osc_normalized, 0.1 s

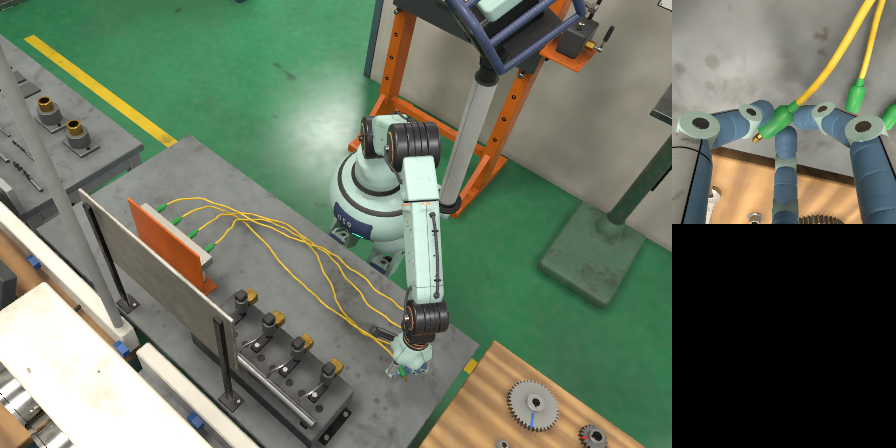R 395 400 918, 1 1 -100, -98 22 -1, 13, tips 0 -18 147, 11 10 145, -9 7 144. Base. Camera 981 515 2117, -53 -33 -78, -63 77 10

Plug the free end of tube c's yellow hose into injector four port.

[-0.003, -0.054, 0.026, 0.001, -0.001, -0.044, 0.99, 0.000, 0.000, 0.000, 0.000, 0.000, 0.000, 0.000, 0.000, 0.000, 0.000, 0.000, 0.000]
